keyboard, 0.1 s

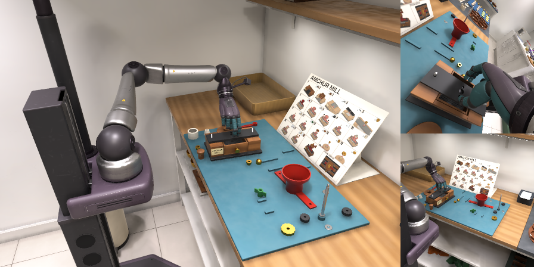R 103 639 1089, 0 100 0, 21 0 -98, 46, tips 15 16 125, 24 76 126, 6 77 126, -10 40 66, -21 39 60. Base. Camera 748, -3 51 86, 100 5 0

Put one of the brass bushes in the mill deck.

> d10 f3 s23 q3 x10 thumb 0 3 0 index 0 -3 1 middle 0 -3 0 ring 0 1 -2 little 0 0 -1
